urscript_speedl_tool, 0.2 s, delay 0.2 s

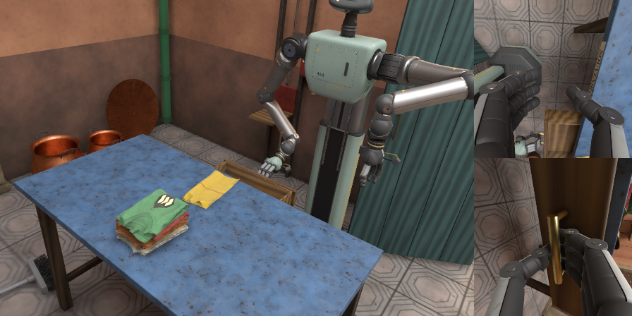R 188 1010 1603, -56 47 -68, -30 -88 -36, 0, tips 0 -4 143, 23 5 145, 0 7 146, -23 6 145. L 547 753 1238, 1 100 0, -65 1 -76, 36, tips 0 28 145, 23 -26 146, 0 -26 147, -23 -26 146. Base. Camera 1716, 3 48 87, 100 -6 0

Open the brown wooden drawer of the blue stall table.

speedl(in_tool([-0.002, -0.005, -0.008, 0.00, 0.00, 0.00]), a=5) # right
rq_move(255) # right
set_thumb([0.000, 0.000, 0.000]) # right
set_index([0.000, 0.000, 0.000]) # right
set_middle([0.000, 0.000, 0.000]) # right
set_ring([0.000, 0.000, 0.000]) # right
speedl(in_tool([0.000, 0.000, 0.000, 0.00, 0.00, 0.00]), a=5) # left
rq_move(182) # left
set_thumb([0.000, 0.000, 0.000]) # left
set_index([0.000, 0.000, 0.000]) # left
set_middle([0.000, 0.000, 0.000]) # left
set_ring([0.000, 0.000, 0.000]) # left
set_base([0.000, 0.000, 0.00])
